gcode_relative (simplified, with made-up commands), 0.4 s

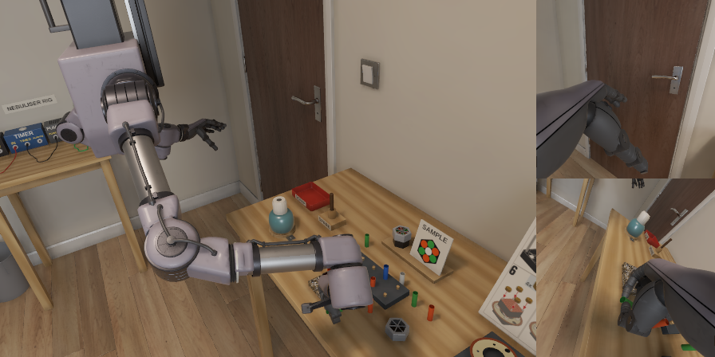R 360 -521 32, 3 4 -100, 21 98 4, 0, tips 15 35 108, 22 55 109, 5 44 67, -12 41 60, -27 39 55. L 288 328 159, 75 -15 -65, -48 -79 -38, 96, tips 15 12 123, 26 -105 124, 5 -106 125, -16 -106 122, -40 -102 103. Base. Camera 106 -1078 753, 22 84 -50, 95 -30 -10

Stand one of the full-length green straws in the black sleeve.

T1 G91 G1 X-13.3 Y-3.4 Z7.7 A-5.3 B9.6 C-12.1 S0.0
